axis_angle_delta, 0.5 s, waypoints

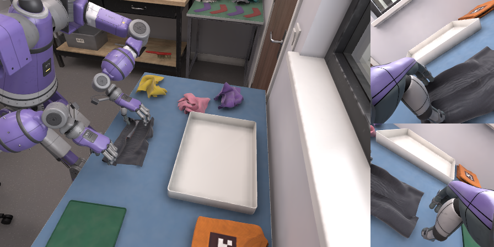R 400 -253 77, 0 7 -100, 100 -1 0, 45, tips 15 17 124, 21 77 125, 4 77 125, -12 78 122. L 428 -29 40, 22 -5 -97, -97 -1 -22, 69, tips 15 -5 124, 21 -89 125, 4 -89 125, -13 -90 121. Base. Camera 790 -712 762, -15 71 -69, 97 24 3

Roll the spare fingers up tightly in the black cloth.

right position: 0.0 0.0 -0.1; gripper: 4.5; thumb: 0.0 0.0 0.0; index: 0.0 0.0 0.0; middle: 0.0 0.0 0.0; ring: 0.0 -0.1 0.0
left position: 0.6 0.7 0.0; gripper: 6.9; thumb: 0.0 -0.1 0.0; index: 0.0 0.0 0.0; middle: 0.0 -0.1 0.1; ring: 0.0 0.0 0.0
base: 0.0 0.0 0.0
